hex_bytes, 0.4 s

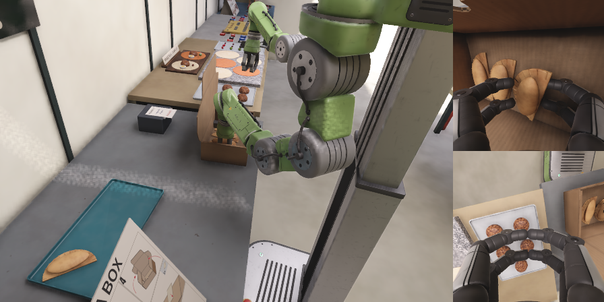R 139 503 1349, -4 99 -13, -34 -14 -93, 0, tips 19 -7 130, 18 6 131, -18 6 130, -18 -7 130. L 44 677 1005, 6 92 40, -13 40 -91, 42, tips 19 29 131, 18 -29 130, -18 -29 130, -18 30 130. Base. Camera 697, 4 58 81, 100 -7 0

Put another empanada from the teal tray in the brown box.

800800800800800800FFF8008008008008008008008008008008008007FE8447D376F8018008EF7FA85C8298007C68288007CC82880082881E800800800
